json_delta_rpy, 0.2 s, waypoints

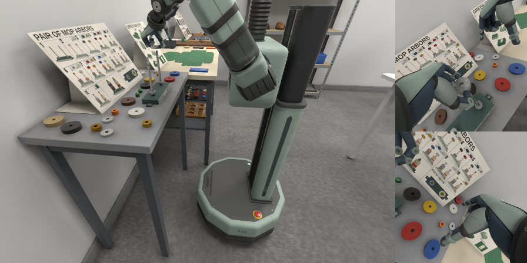R 473 -214 1019, 0 0 -100, 100 0 0, 61, tips 13 -11 103, 13 89 104, 5 37 63, -9 34 56. L 448 -60 1003, -10 -38 -92, -97 25 0, 19, tips 14 -17 91, 14 -61 92, 5 -37 57, -9 -35 50. Base. Camera 177 740 1150, 9 -81 -57, -99 -11 0

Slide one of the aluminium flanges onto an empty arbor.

{"right": {"position": {"x": 0.0, "y": -0.1, "z": 0.0}, "rotation": {"roll": 0.0, "pitch": -0.1, "yaw": 0.0}, "thumb": {"thumb_x": -0.2, "thumb_y": 0.3, "thumb_z": 0.1}, "index": {"index_x": 0.3, "index_y": 0.0, "index_z": 0.4}, "middle": {"middle_x": 0.0, "middle_y": -0.5, "middle_z": 0.0}, "ring": {"ring_x": -0.2, "ring_y": 0.1, "ring_z": 0.0}}, "left": {"position": {"x": -3.1, "y": 2.4, "z": -4.4}, "grip": 0.19, "thumb": {"thumb_x": 0.1, "thumb_y": -2.4, "thumb_z": -0.5}, "index": {"index_x": 0.1, "index_y": 3.1, "index_z": -0.7}, "middle": {"middle_x": 0.0, "middle_y": 0.0, "middle_z": 0.1}, "ring": {"ring_x": 0.0, "ring_y": 0.0, "ring_z": 0.1}}}
